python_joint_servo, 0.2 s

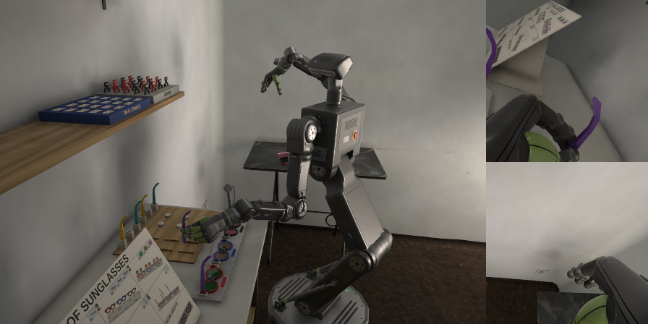R joints 118 43 -78 100 -95 97 -124, 481 -178 453, 0 0 -100, 100 0 0, 96, tips 15 -12 123, 21 106 124, 4 106 125, -13 107 122, -28 104 102. L joints -4 5 83 106 25 -36 59, 171 734 115, 81 49 -31, 51 -86 -1, 0, tips 15 -39 124, 22 -53 125, 7 -53 125, -10 -42 56, -22 -42 51. Torso joints 454. Base. Camera -700 1477 782, 60 -72 -34, -77 -64 1
right.servo_j([2.063, 0.756, -1.353, 1.746, -1.660, 1.701, -2.169])
right.gripper.move(0.096)
right.move_thumb(0.015, -0.012, 0.123)
right.move_index(0.021, 0.106, 0.124)
right.move_middle(0.004, 0.106, 0.125)
right.move_ring(-0.013, 0.107, 0.122)
right.move_little(-0.028, 0.104, 0.102)
left.servo_j([-0.067, 0.089, 1.451, 1.847, 0.430, -0.634, 1.029])
left.gripper.move(0.000)
left.move_thumb(0.015, -0.039, 0.124)
left.move_index(0.022, -0.053, 0.125)
left.move_middle(0.007, -0.053, 0.125)
left.move_ring(-0.010, -0.042, 0.056)
left.move_little(-0.022, -0.042, 0.051)
torso.move(0.454)
base.move(0.000, 0.000, 0.000)

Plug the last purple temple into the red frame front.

left.servo_j([-0.225, 0.047, 1.500, 1.865, 0.610, -0.598, 1.011])
left.move_thumb(0.020, -0.077, 0.102)
left.move_index(0.019, -0.033, 0.115)
left.move_middle(0.004, -0.035, 0.114)
left.move_little(-0.021, -0.042, 0.051)
